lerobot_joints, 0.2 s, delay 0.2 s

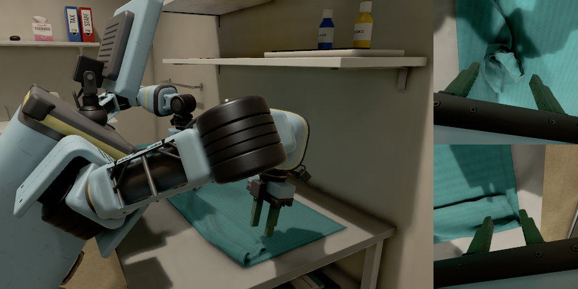R joints -8 131 43 108 122 -81 42, 464 -304 857, -19 1 -98, 0 -100 -1, 42. L joints 153 42 -106 110 109 -85 144, 491 185 876, 0 0 -100, 98 -19 0, 83. Torso joints 251. Base. Camera 55 -799 1236, 48 83 -27, 86 -50 0
{"right_j1.pos": -8.4, "right_j2.pos": 130.5, "right_j3.pos": 43.1, "right_j4.pos": 108.3, "right_j5.pos": 122.3, "right_j6.pos": -81.4, "right_j7.pos": 41.6, "right_grip.pos": 39, "left_j1.pos": 152.5, "left_j2.pos": 41.7, "left_j3.pos": -105.6, "left_j4.pos": 110.0, "left_j5.pos": 108.8, "left_j6.pos": -85.4, "left_j7.pos": 144.1, "left_grip.pos": 75, "t1.pos": 250.5, "forward.pos": 0.0, "left.pos": 0.0, "turn_left.pos": 0.0}

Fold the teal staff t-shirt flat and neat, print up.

{"right_j1.pos": -8.6, "right_j2.pos": 130.5, "right_j3.pos": 42.9, "right_j4.pos": 108.5, "right_j5.pos": 122.6, "right_j6.pos": -81.6, "right_j7.pos": 41.6, "right_grip.pos": 39, "left_j1.pos": 152.7, "left_j2.pos": 41.5, "left_j3.pos": -105.8, "left_j4.pos": 110.3, "left_j5.pos": 108.5, "left_j6.pos": -85.1, "left_j7.pos": 147.5, "left_grip.pos": 75, "t1.pos": 250.5, "forward.pos": 0.0, "left.pos": 0.0, "turn_left.pos": 0.0}
